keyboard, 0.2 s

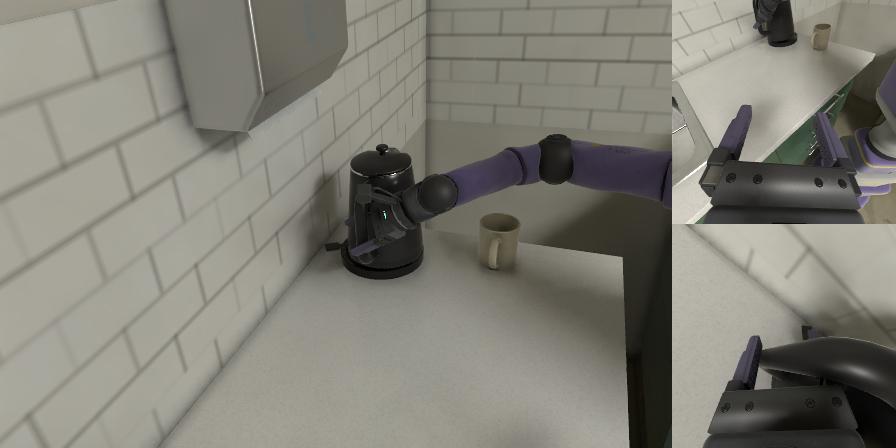R -5 507 834, -80 54 24, -13 -56 82, 50. L 366 444 323, -41 22 88, 90 23 36, 68. Camera 649, -4 50 87, 100 8 0

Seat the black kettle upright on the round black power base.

R> a2 f2 w18 q1 x6
